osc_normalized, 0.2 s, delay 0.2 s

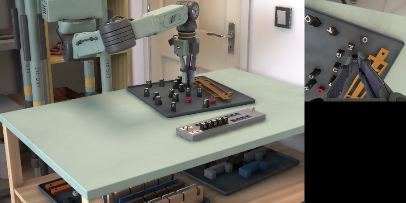R 405 352 40, 0 0 -100, -33 95 0, 12. Base. Camera 2009 -460 534, -88 37 -31, 39 92 -2

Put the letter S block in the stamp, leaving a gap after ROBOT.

[0.012, -0.003, 0.148, -0.002, 0.000, -0.014, 0.86, 0.000, 0.000, 0.000]
